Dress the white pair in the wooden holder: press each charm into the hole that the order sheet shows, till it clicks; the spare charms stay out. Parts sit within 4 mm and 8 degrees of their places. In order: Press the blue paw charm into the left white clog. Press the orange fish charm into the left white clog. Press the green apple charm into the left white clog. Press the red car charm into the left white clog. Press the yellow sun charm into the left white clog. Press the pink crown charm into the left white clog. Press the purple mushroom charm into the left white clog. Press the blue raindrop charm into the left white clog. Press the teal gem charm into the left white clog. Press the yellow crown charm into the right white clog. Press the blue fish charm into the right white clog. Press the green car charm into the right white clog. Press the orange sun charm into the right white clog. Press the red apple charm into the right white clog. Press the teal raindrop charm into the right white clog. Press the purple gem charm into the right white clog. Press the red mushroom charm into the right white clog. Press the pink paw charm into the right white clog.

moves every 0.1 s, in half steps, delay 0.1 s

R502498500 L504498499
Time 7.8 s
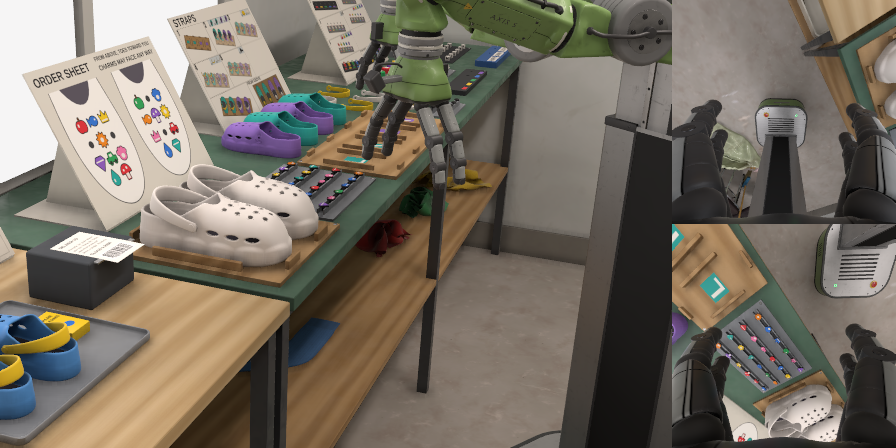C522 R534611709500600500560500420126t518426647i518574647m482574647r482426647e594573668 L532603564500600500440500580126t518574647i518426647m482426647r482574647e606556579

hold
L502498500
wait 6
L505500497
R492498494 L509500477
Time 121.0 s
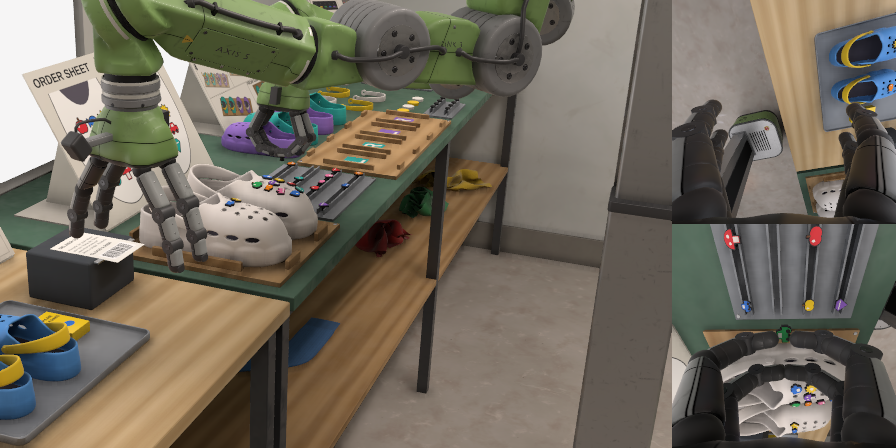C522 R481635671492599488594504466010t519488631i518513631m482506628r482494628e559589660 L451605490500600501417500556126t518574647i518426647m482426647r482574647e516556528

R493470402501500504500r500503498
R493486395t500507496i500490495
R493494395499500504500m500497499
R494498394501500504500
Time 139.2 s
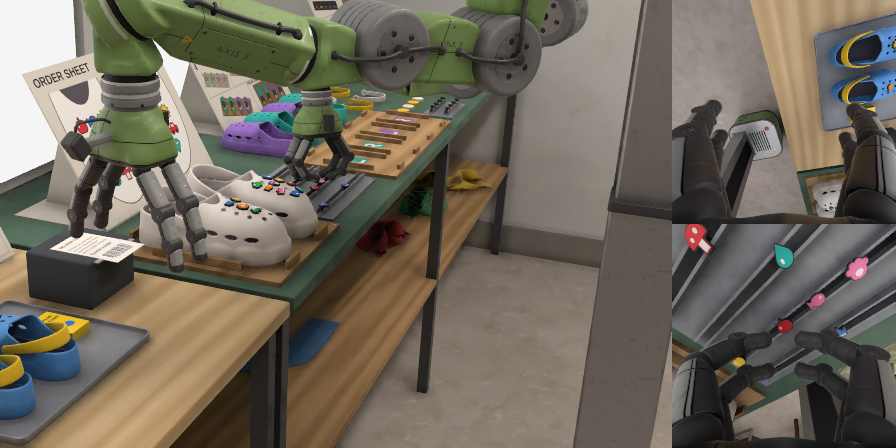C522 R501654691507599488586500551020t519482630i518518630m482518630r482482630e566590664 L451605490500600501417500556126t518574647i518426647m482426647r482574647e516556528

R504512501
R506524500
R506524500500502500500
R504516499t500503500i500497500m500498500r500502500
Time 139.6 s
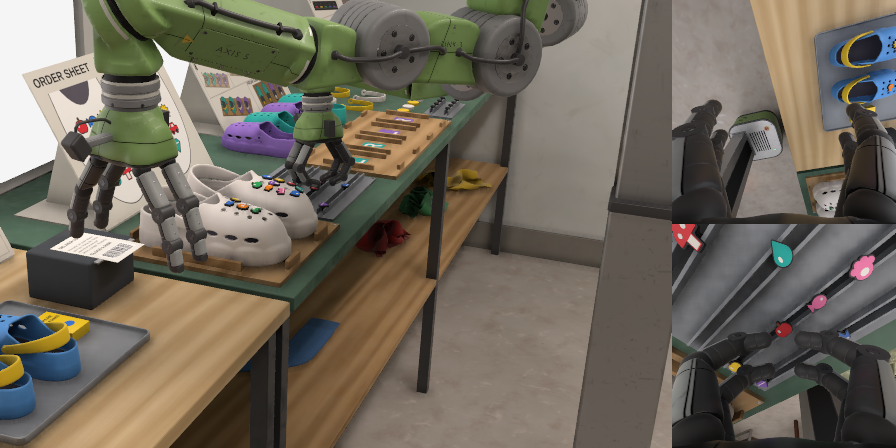C522 R501656691507599488586500551020t519482630i518518630m482518630r482482630e566590664 L451605490500600501417500556126t518574647i518426647m482426647r482574647e516556528

R504510501t500505500i500495500m500496500r500505500
Rt500505500i500495500m500496500
Rt500504500i500496500m500496500r500505500
R502500501t500499500i500498499m500499500r500501500
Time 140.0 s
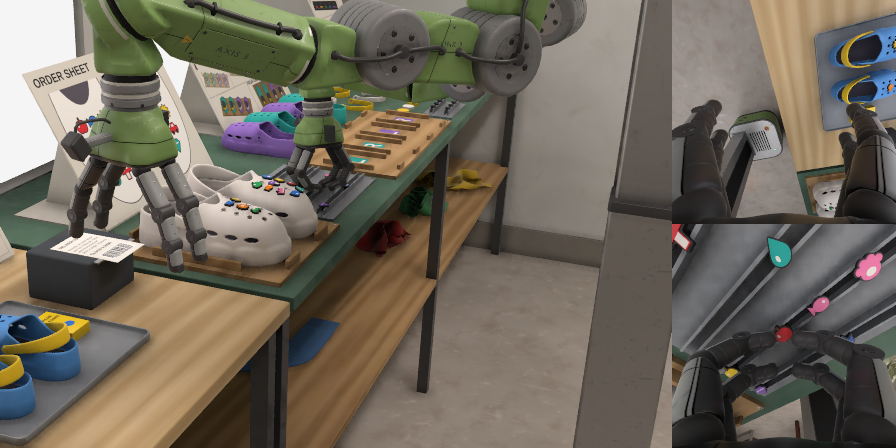C522 R501659691507599488587500550013t519486631i518515631m482515630r482486630e566591664 L451605490500600501417500556126t518574647i518426647m482426647r482574647e516556528

Rt500502497i500493496m500495497r500505497
R502500501t500505496i500489494m500491495r500508495
R502490501t500507495i500488493m500490494r500509494
R503476499t500509495i500487493m500492496r500508496
R500454494500502500500t500510495i500486493m500495498
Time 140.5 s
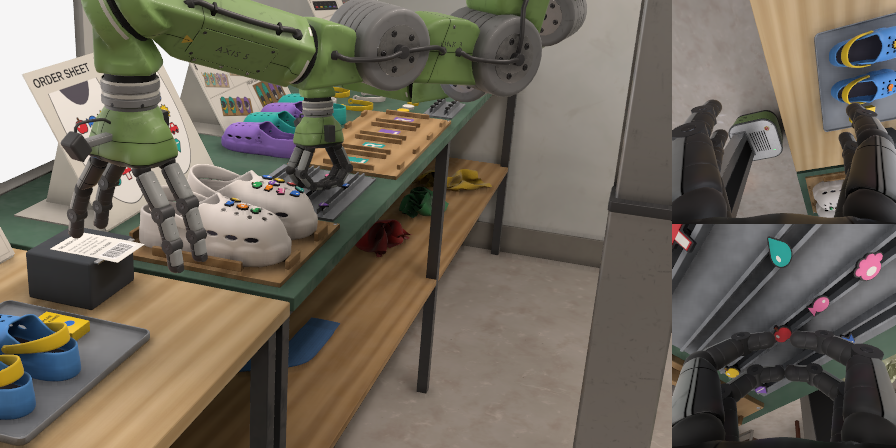C522 R501659691507599488587500550013t519485630i518514630m482508627r482493627e566591664 L451605490500600501417500556126t518574647i518426647m482426647r482574647e516556528

R495436485500504500500r500505498
R483430464499514502500m500495498r500505498
R475432444501524503500
R471442434501530504500t500508496i500488493m500497499r500503499
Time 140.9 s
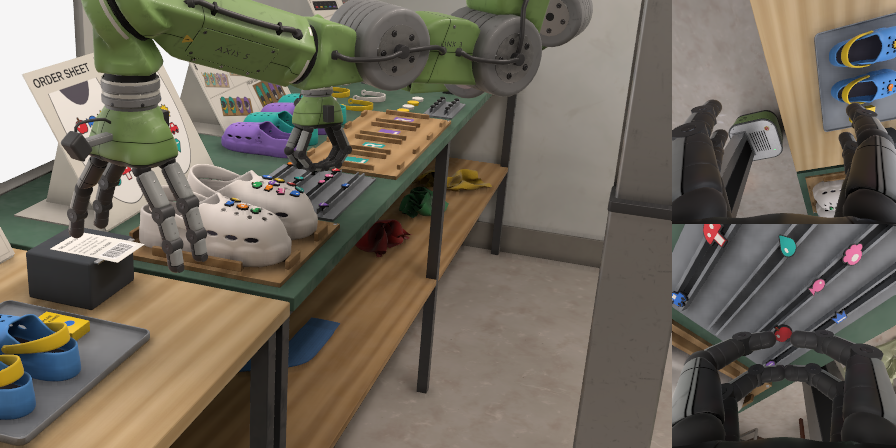C522 R500647687505599488589501546013t519486631i518514631m482507627r482494627e567589662 L451605490500600500417500556126t518574647i518426647m482426647r482574647e516556528

R469450432501534504500t500507496i500489494m500498499r500502499
R469456432499536504500t500506497i500490495m500499500r500501500
R467460431501536504500t500505497i500491495m500500501r500500501
R466468430501536504500i500492496m500501501r500499501
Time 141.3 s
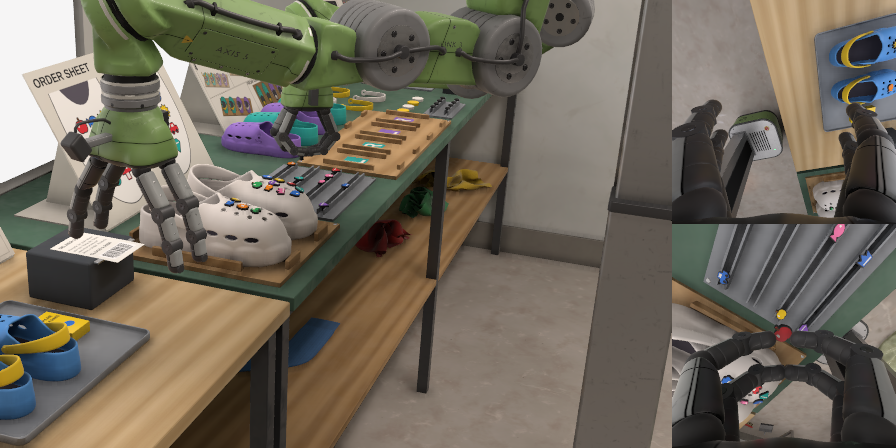C522 R493636672499599489597503523013t519486631i518514631m482507627r482494627e566588658 L451605490500600501417500556126t518574647i518426647m482426647r482574647e516556528

R466476428501534504500t500504497i500493496
R466486424501534504500t500504498i500493497m500501500r500499500
R464492423502534505500i500494497m500501500r500499500
R466498424502536505500i500493497
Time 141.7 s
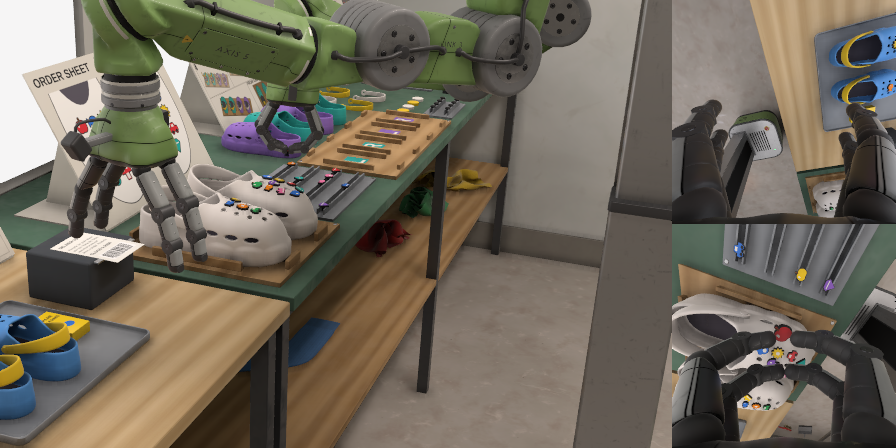C522 R486631659494599491600506501013t519485631i518514631m482508628r482493628e563588653 L451605490500600500417500556126t518574647i518426647m482426647r482574647e516556528

R465498426502536505500i500493496r500501499
R465498426502536505500t500505497i500492496m500499499
R466498424503536503500r500502499
R466498424503534503500i500491495m500498499
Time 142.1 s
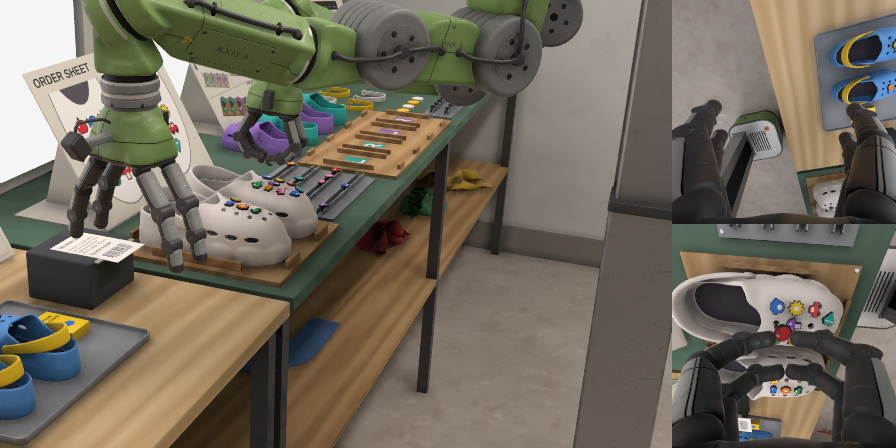C522 R477630641489599496596509472013t519485631i518514631m482509628r482493628e558589647 L451605490500600500417500556126t518574647i518426647m482426647r482574647e516556528

R465498426502534505500t499506496
R465498426503536503500
R465498426503536503500t500506497
R464498423503532503500
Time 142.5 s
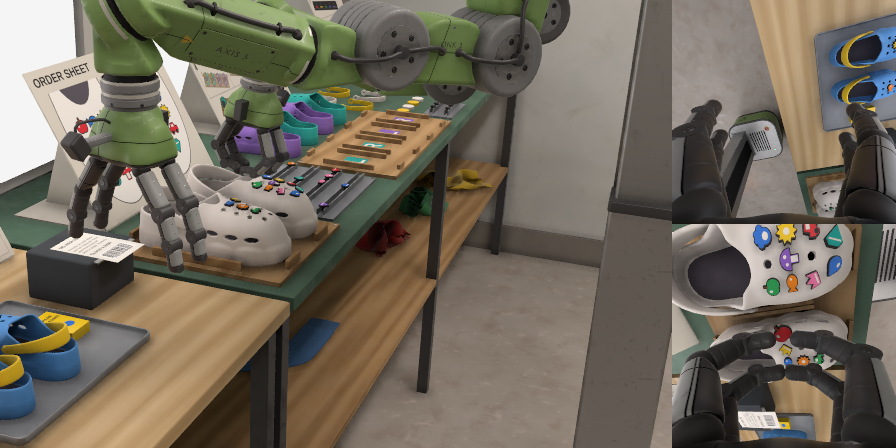C522 R470630626487599501587512452013t518485631i518514631m482508628r482493628e550586640 L451605490500600500417500556126t518574647i518426647m482426647r482574647e516556528

R464500421501526503500
R471498432501516503500
R481498453t500505497i500492496m500500501
R494498476499502502500r500499500
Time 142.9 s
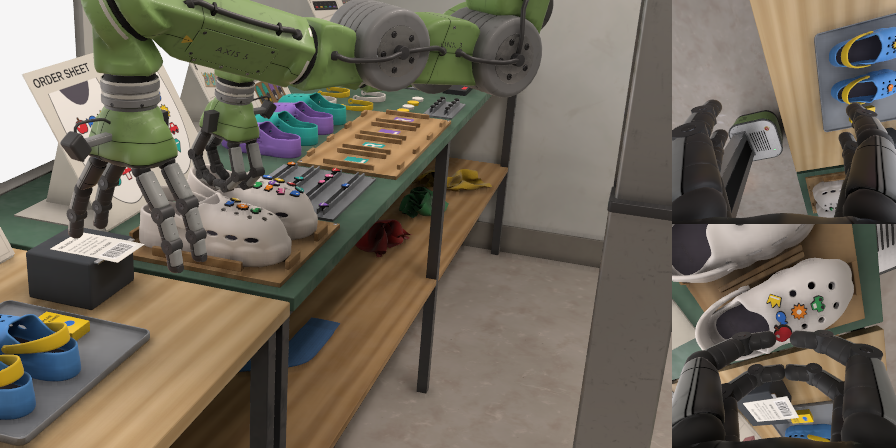C522 R461631608487599507574514434013t519485631i518514631m482508628r482493628e541579630 L451605490500600500417500556126t518574647i518426647m482426647r482574647e516556529

hold
Rt500504497i500493496
Rm500500499
R501500503
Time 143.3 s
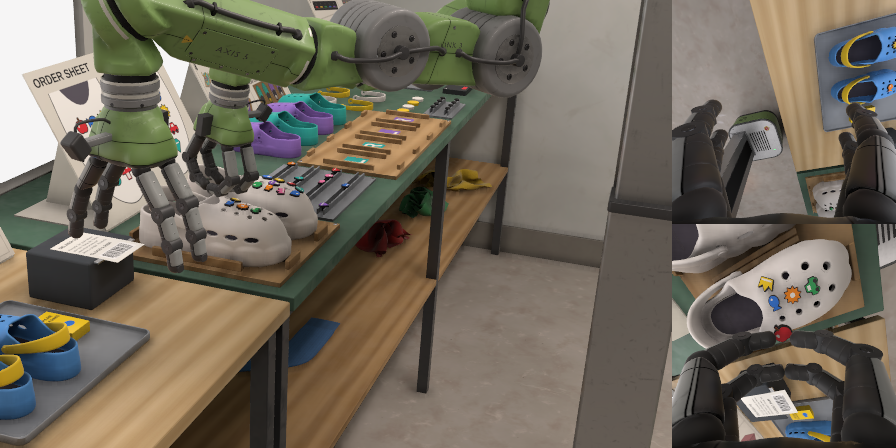C522 R460631605487599507573515434013t519485631i518514631m482508629r482492628e540578628 L451605490500600500417500556126t518574647i518426647m482426647r482574647e516556529

R499514502t500505497i500492496r500501500
R497528501t500506497i500491495m500498499r500502499
R499532504498500499500t500507497i500490495m500497499r500503499
R502526507
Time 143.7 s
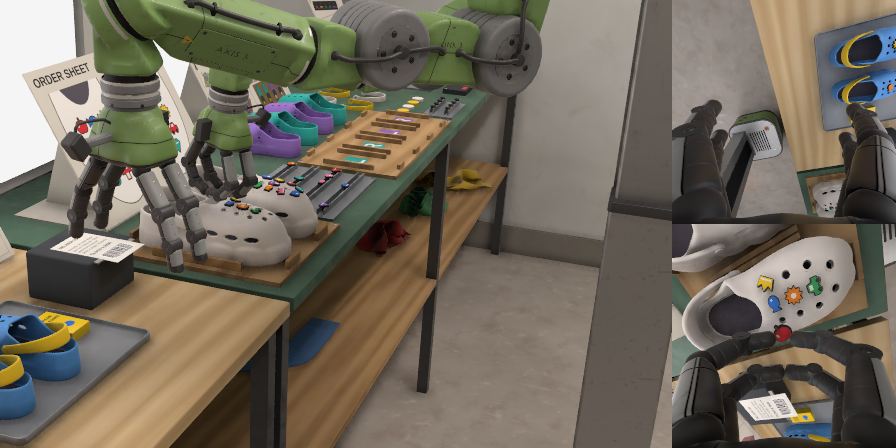C522 R459634605487599507573515434013t519485631i518514631m482508628r482493628e540578628 L451605490500600501417500556126t518574647i518426647m482426647r482574647e516556528

R502518505m500498499
R503512503t500506496i500491495m500500499r500501499
R503508503t500505497i500492496m500501500r500499500
R503506503t500504497i500493496m500501501r500499501
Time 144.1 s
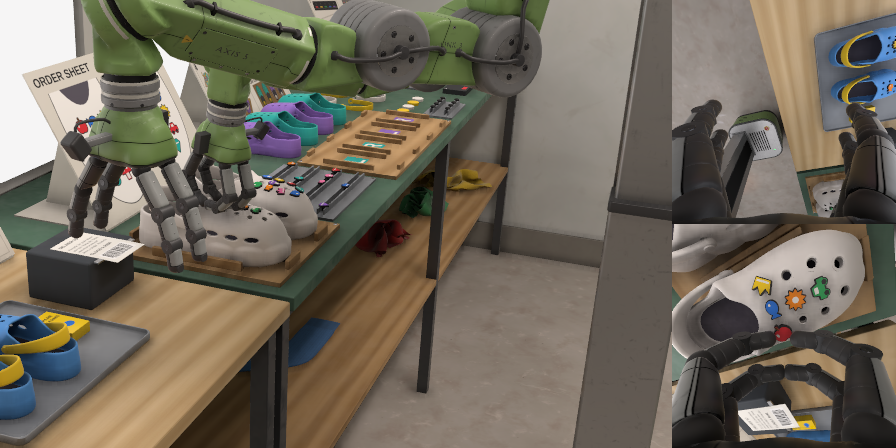C522 R459638606487599506573514434012t519486631i518514631m482507628r482494627e540579629 L451605490500600500417500556126t518574647i518426647m482426647r482574647e516556529

Rm500501501r500499501
hold
hold
R504508501t500505497i500492496m500499499r500501499
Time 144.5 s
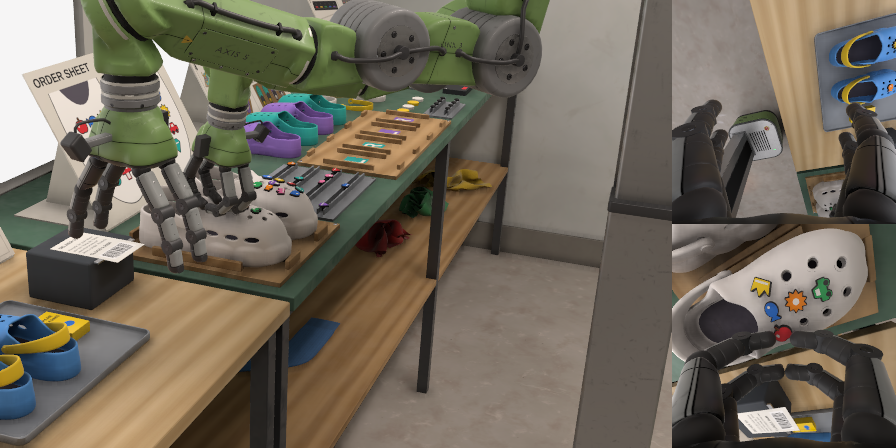C522 R459640606487599506573514434013t519485631i518514631m482508628r482493628e540579629 L451605490500600501417500556126t518574647i518426647m482426647r482574647e516556529

R505518504
R507522505
R509526505t500507497i500489495m500496498r500504498
Rt500509497i500487494m500494497r500506497
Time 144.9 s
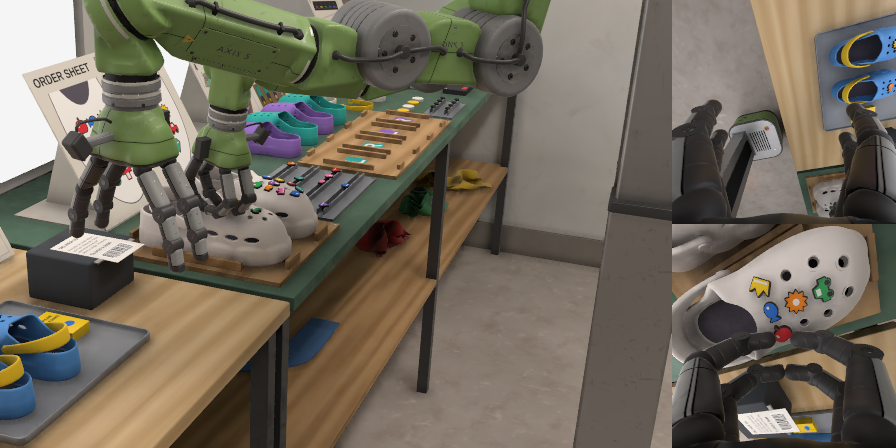C522 R459640606486599506573514434013t519485630i518514630m482508628r482493628e540579629 L451604490500600501417500556126t518574647i518426647m482426647r482574647e516556529

Rt500509497i500486494
hold
R509522505
R509520505
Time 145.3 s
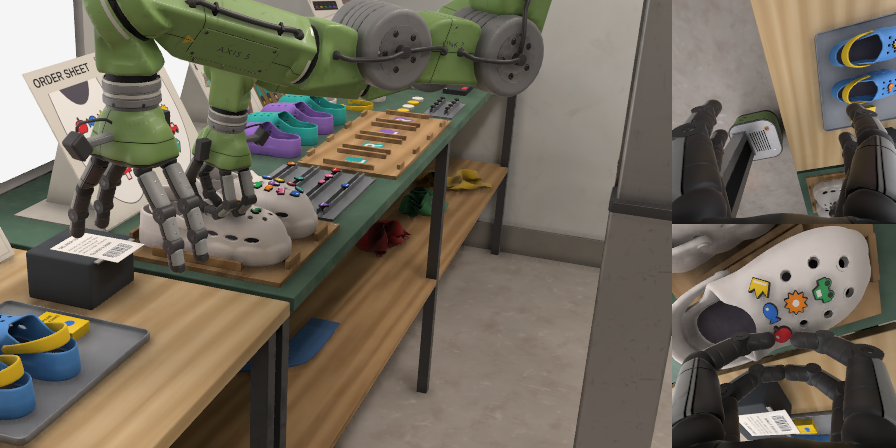C522 R459641606486599507573515434013t519485629i518514630m482507627r482494627e540579629 L451605490500600501417500556126t518574647i518426647m482426647r482574647e516556528

R506508502
R504494499t500507498i500489496m500496498r500504498
R504492499497498503500t500502499i500496498m500499499r500501499
R504494499496498505500t500499499i500500499m500501500r500499500
R504494501t500498499i500502499
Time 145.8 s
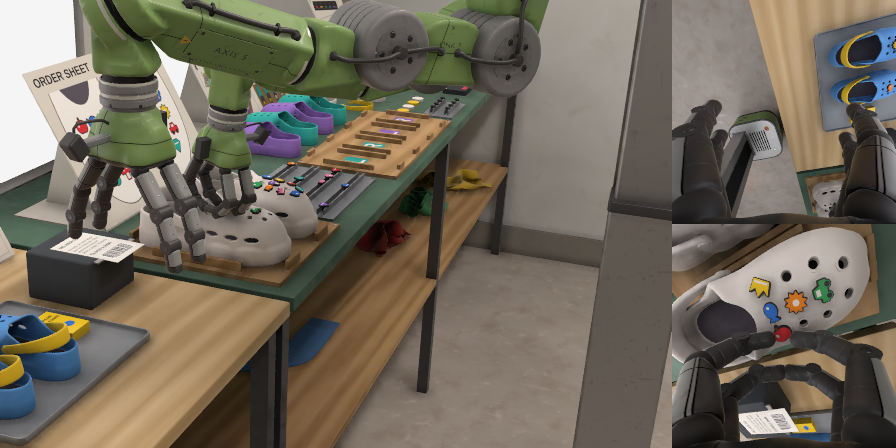C522 R459640606486599506574514434013t519485630i518514631m482507627r482494627e540580629 L450605490500600500417500556126t518574647i518426647m482426647r482574647e516556528

R504492501497500501500t500498499i500503499m500502500r500498500
R504486499m500503500r500497500
R504478501m500506502r500493502
R508466518500498500500t500500501i500501501m500507503r500492503
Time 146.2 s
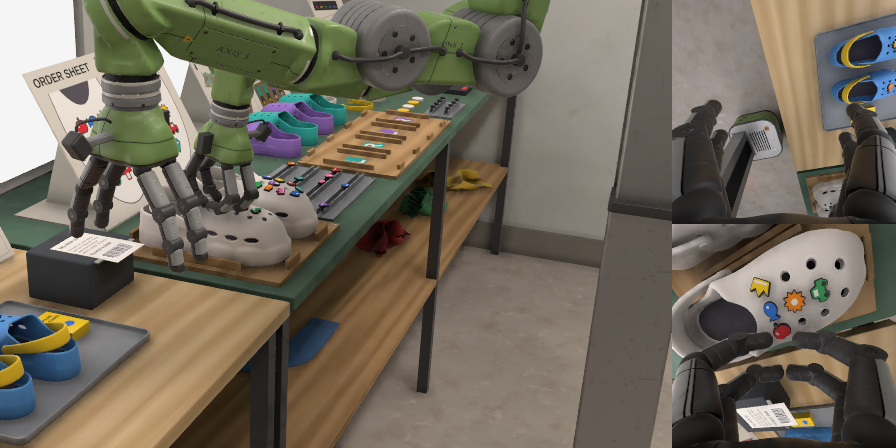C522 R459638606485599504574514434017t519483629i518516630m482510627r482491627e541580630 L451605490500600501417500556126t518574647i518426647m482426647r482574647e516556528

R516458538500494500500
R525470562500484500500
R528484576498472499500m500502501r500498501
R529496574498466499500
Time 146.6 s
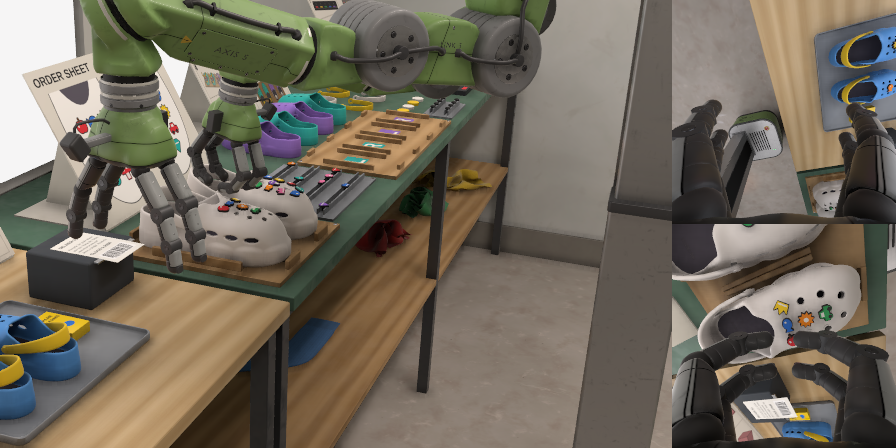C522 R462632615484599503579514440018t519483630i518517631m482516630r482484630e545583634 L451605490500600501417500556126t518574647i518426647m482426647r482574647e516556528

R526498564499464497500
R524500557499464497500
R521498554499464497500
R522498557499464497500
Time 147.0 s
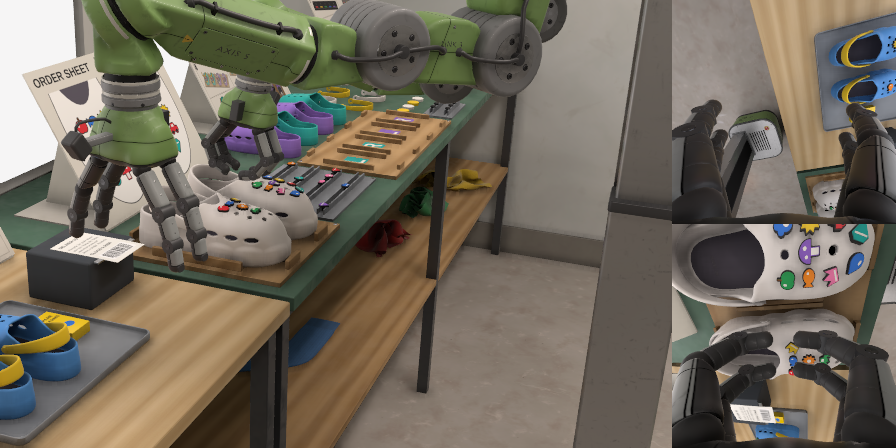C522 R467631627485599498591513460018t519483630i518517631m482517631r482484631e550586641 L451605490500600501417500556126t518574647i518426647m482426647r482574647e516556528

R524498557499466497500
R524498557497466497500
R524498557497464497500
R523498559499464497500
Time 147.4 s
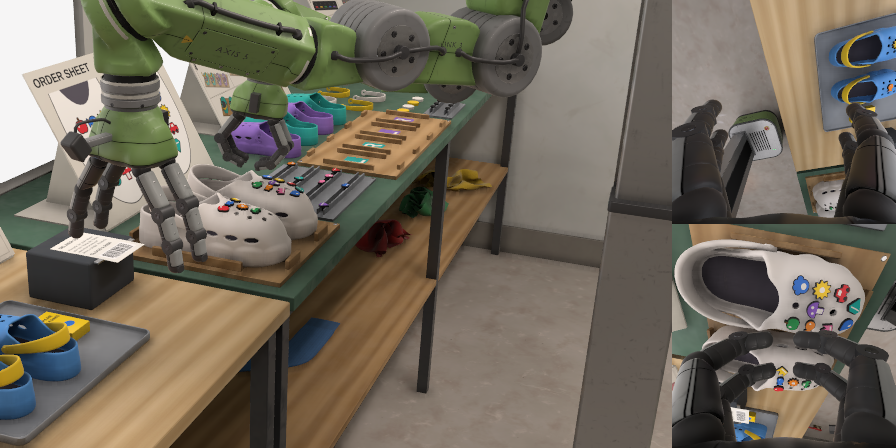C522 R472631640489599492599510487018t519483630i518517631m482517631r482484631e554587647 L451605490500600501417500556126t518574647i518426647m482426647r482574647e516556528

R523498559501464498500
R524498557499464496500
R524498557499464496500
R523500559499464497500
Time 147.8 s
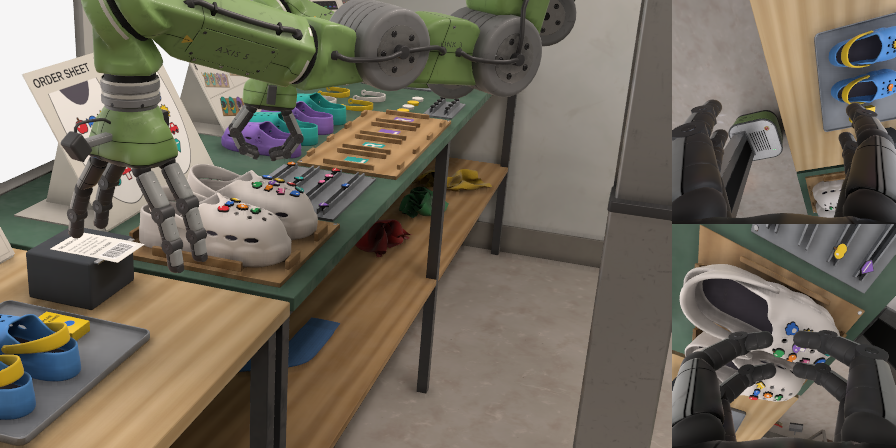C522 R476631652493599488599508513018t519483630i518517631m482517631r482484631e556587652 L451605490500600501417500556126t518574647i518426647m482426647r482574647e516556528

R523500561501464498500
R523502561501464498500
R523504559501464496500
R523508559501464496500
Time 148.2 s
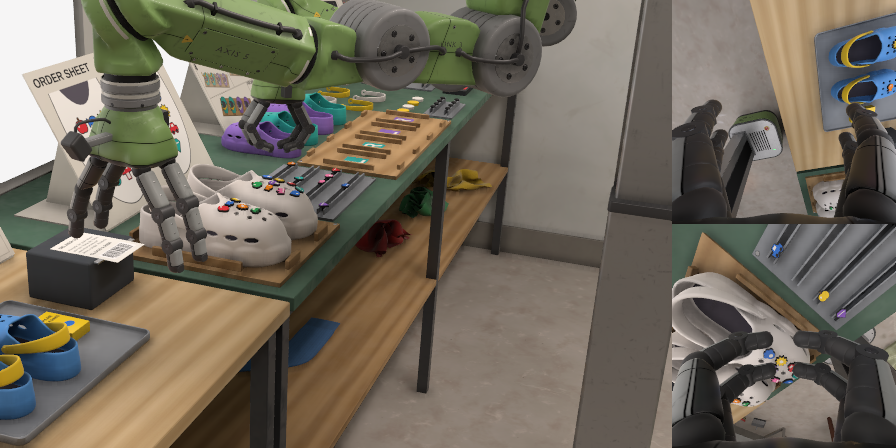C522 R480631663497599487593507536018t519483630i518517631m482517631r482484631e556585657 L451605490500600501417500556126t518574647i518426647m482426647r482574647e516556528

R521512559501464496500
R521518559501464498500
R521520559501464498500
R522520557501464498500
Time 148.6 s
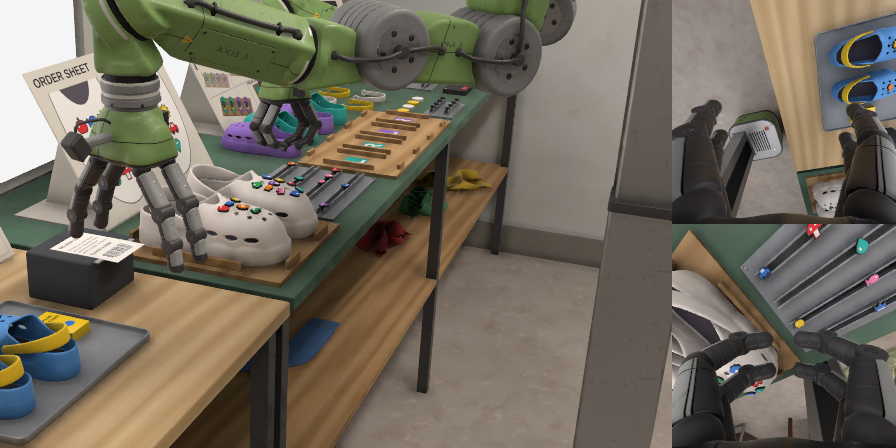C522 R485634676504599488579505561018t519483630i518517631m482517631r482484631e556583661 L451605490500600501417500556126t518574647i518426647m482426647r482574647e516556528

R522522557501464496500
R520522556501464496500
R520524558503464499500
R521524559503464499500
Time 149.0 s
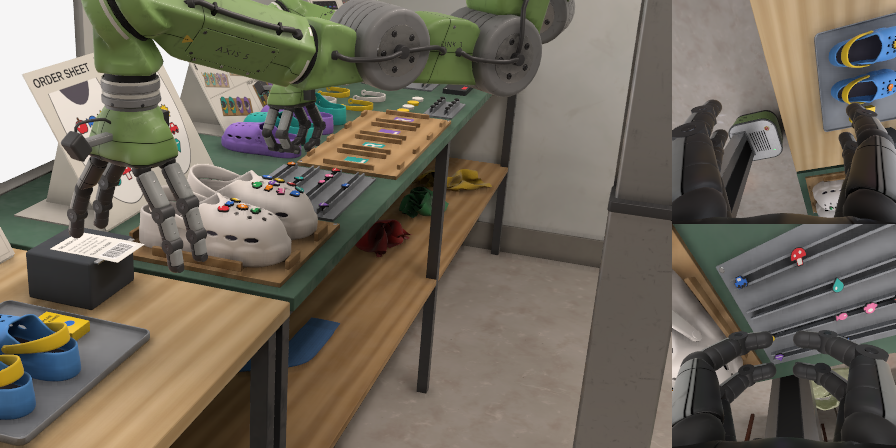C522 R489639687509599489562503578018t519483630i518517631m482517631r482484631e555581665 L451605490500600501417500556126t518574647i518426647m482426647r482574647e516556528

R520526562503464499500
R522536569503468499500
R524548570503474499500
R518550551503484499500
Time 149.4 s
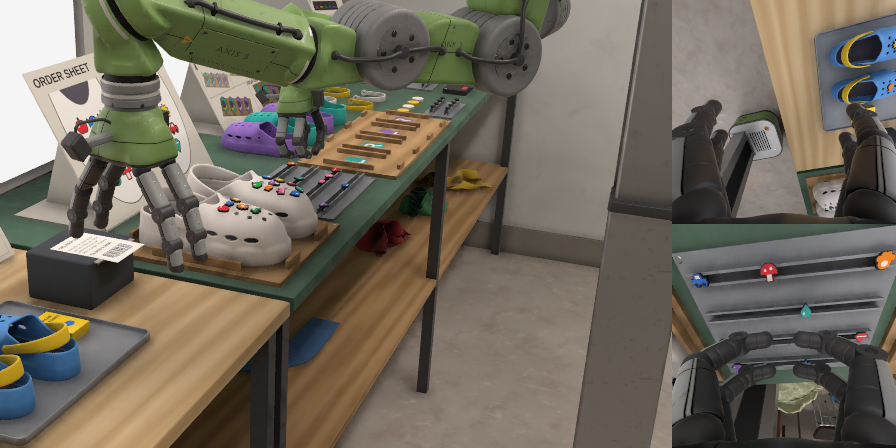C522 R493646702513599493538502592018t519483630i518517631m482517631r482484631e554580670 L451605490500600501417500556126t518574647i518426647m482426647r482574647e516556528

R510542527502494501500
R505524510
hold
R503500499
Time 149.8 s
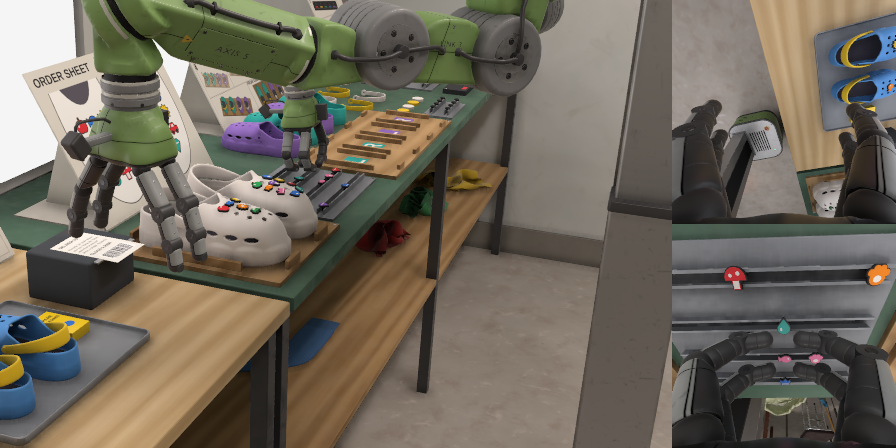C522 R495654708513599494534501594018t519483630i518517631m482517631r482484631e553582673 L451605490500600500417500556126t518574647i518426647m482426647r482574647e516556528

hold
hold
R504512501
R506524500
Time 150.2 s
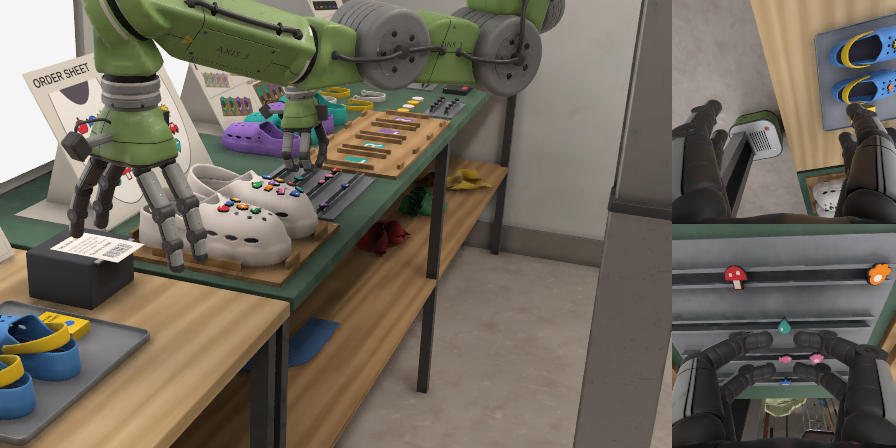C522 R495654707513599495534501594018t519483630i518517631m482517631r482484631e553582673 L451605490500600501417500556126t518574647i518426647m482426647r482574647e516556528

R506524500502500501500
R504516499t500503500i500497500m500497500r500503500
Rt500506500i500495500m500495500r500505500
R504502501i500495500m500495500r500505500
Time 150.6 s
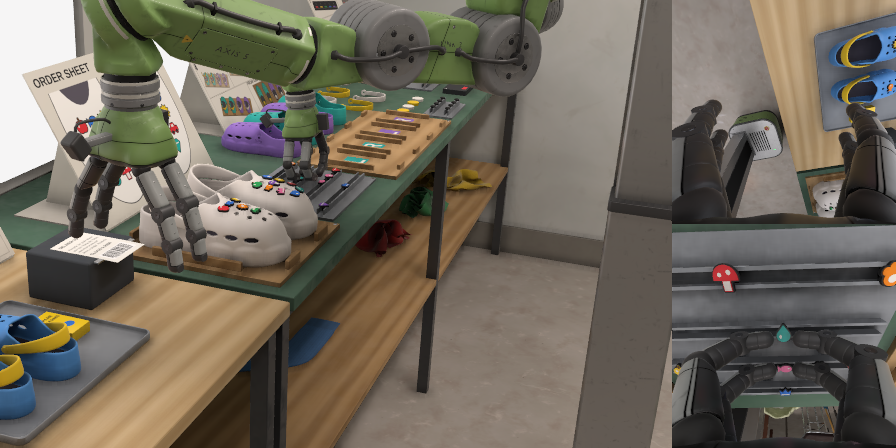C522 R495658707513599495534500594017t519483630i518516631m482516631r482484631e554583673 L451605490500600500417500556126t518574647i518426647m482426647r482574647e516556528

R504502501t500504500i500495500m500495500r500505500
Rt500499499i500499499m500499499r500501499
Rt500502498i500494497m500496497r500504497
R502500501t500505496i500490494m500492495r500508495
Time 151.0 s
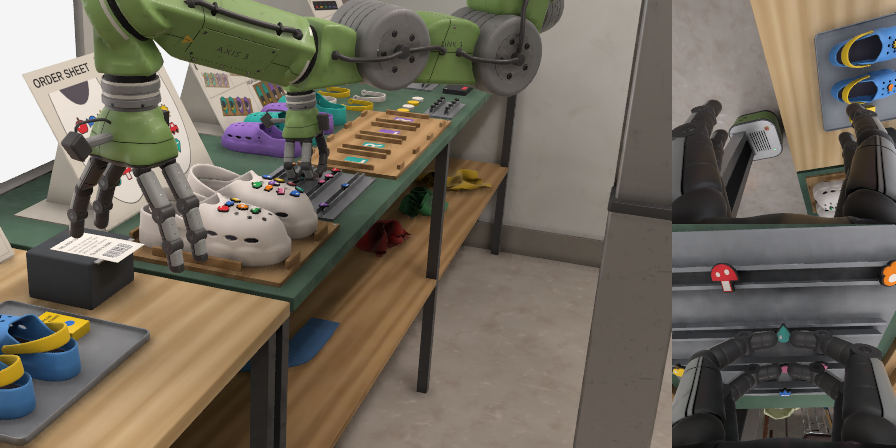C522 R495659707513599496534500594010t519487630i518513631m482511630r482489630e554583673 L451605490500600501417500556126t518574647i518426647m482426647r482574647e516556528

R502490501t500507496i500488493m500490494r500510494
R503476499r500507496
R501454490t499509495i500486493m500493497r500507497
R501434475499504502500
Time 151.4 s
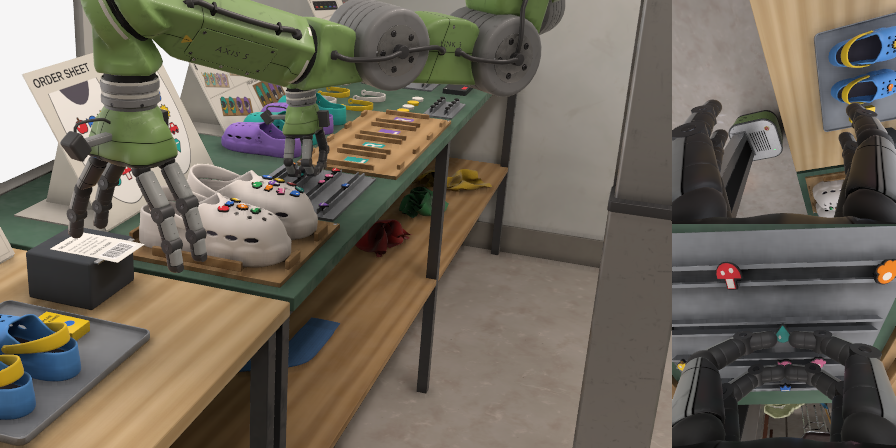C522 R495656707513599496534500594010t519487630i518512630m482506627r482494627e554583672 L451605490500600500417500556126t518574647i518426647m482426647r482574647e516556528

R497432448499510504500i500487493
R496438422497518508500
R494448404499524510500
R492454397498528512500
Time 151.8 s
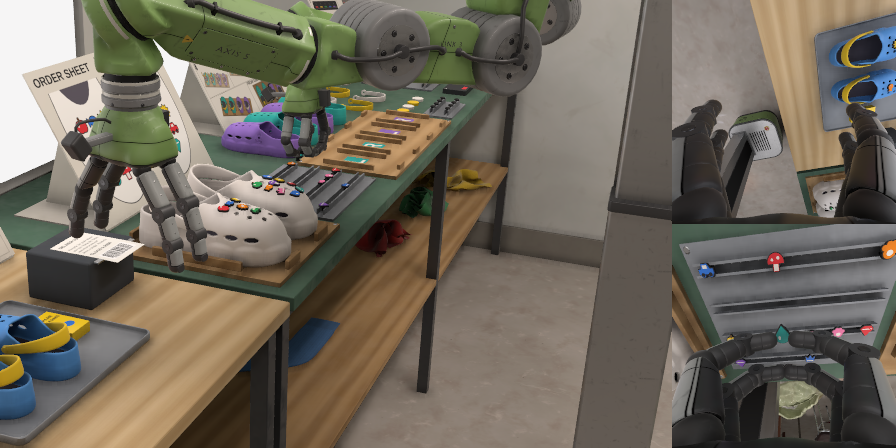C522 R494642695507600494542502591010t518487631i518512631m482506628r482494628e559583667 L451605490500600500417500556126t518574647i518426647m482426647r482574647e516556528

R491458395498530512500
R492460397500530513500i500488494r500506497
R491468395500530513500t501508495m500494497
R492476393500530513500
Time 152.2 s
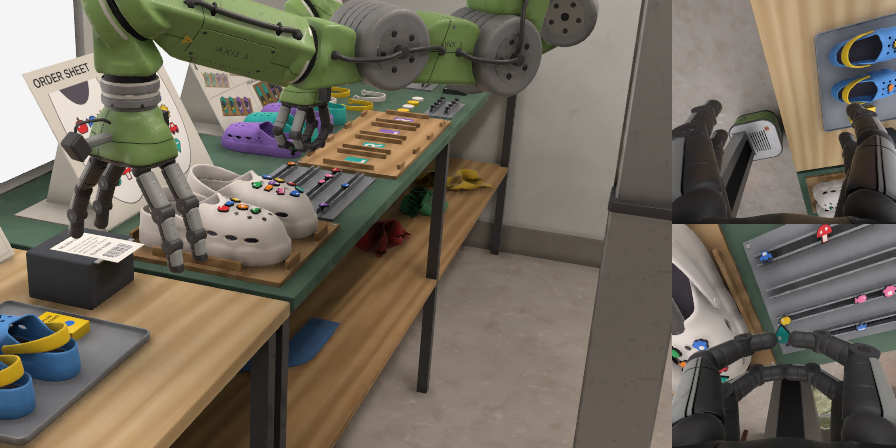C522 R492635676498600495558506581010t518487631i518512631m482506628r482494628e566586658 L451605490500600501417500556126t518574647i518426647m482426647r482574647e516556528

R492486391502530513500
R490496390502530513500
R491502388502528513500t500507496i499489494m500495497r500505497
R490502390504528512500i499489494
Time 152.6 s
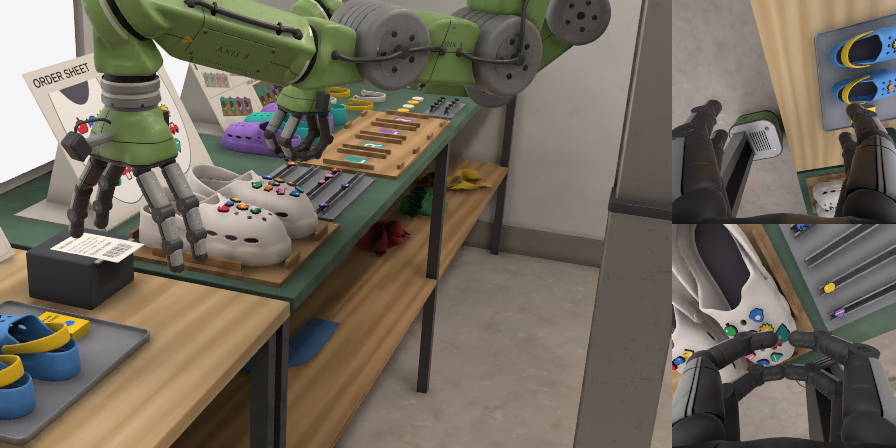C522 R489632650486599499575511565010t519487631i518512632m482506628r482494628e572590650 L451605490500600500417500556126t518574647i518426647m482426647r482574647e516556528

R492504391504530512500r500504498
R490504390504530512500i499490494
R490502392506530513500m500496498
R490502392506528513500
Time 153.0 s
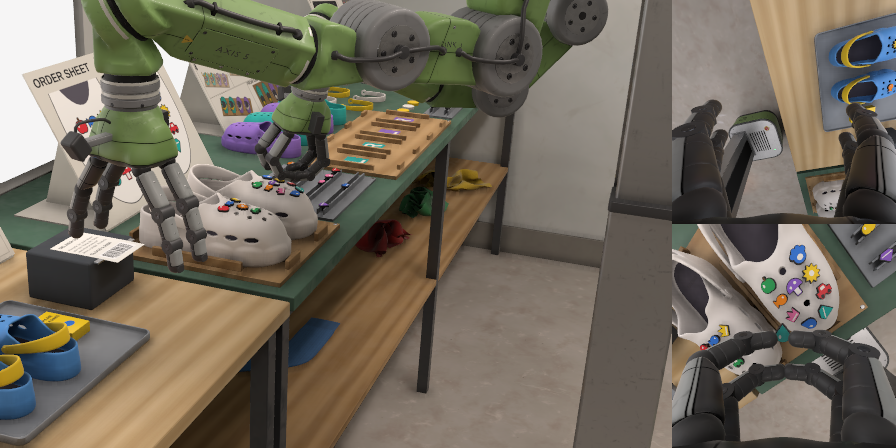C522 R487632629479598506585515550010t519487631i518512632m482506628r482494628e572592644 L451605490500600500417500556126t518574647i518426647m482426647r482574647e516556528

R491504395505524510500
R492504399504520508500
R494508421502512505500
R495512447
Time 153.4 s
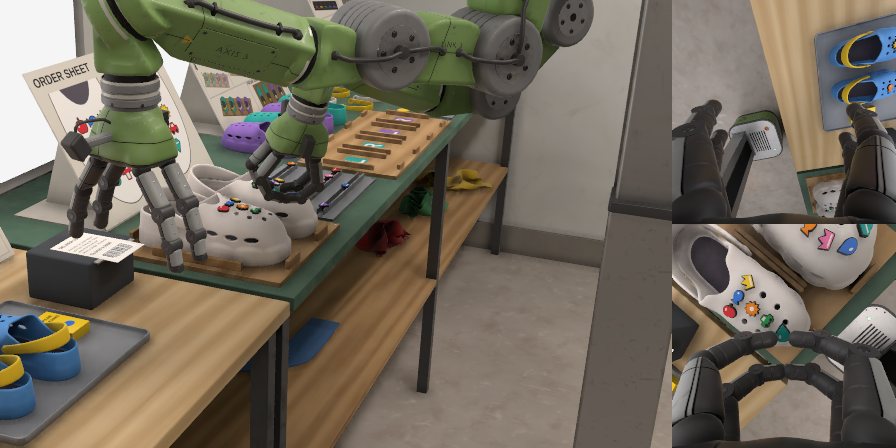C522 R484633607474596515592519535010t519487631i518512632m482506628r482494628e567591634 L451605490500600500417500556126t518574647i518426647m482426647r482574647e516556528

R498508476
hold
hold
hold
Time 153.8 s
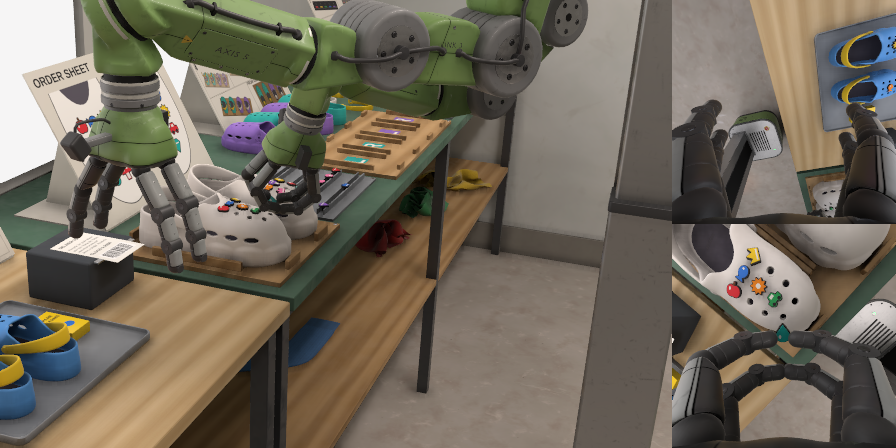C522 R483635600474595516592520533010t519487631i518512632m482506628r482494628e564590630 L451605490500600500417500556126t518574647i518426647m482426647r482574647e516556529

R498512506
R495526509
R494530511
R495524509
